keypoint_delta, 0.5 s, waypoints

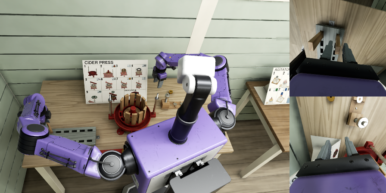R 184 1034 953, 0 100 0, 43 0 -90, 45. L -456 1076 622, 0 100 0, -11 0 99, 34. Base. Camera 1198, 7 78 63, 100 -9 0

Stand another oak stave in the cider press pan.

R500500500 L500500500503500467496500534 B500500500
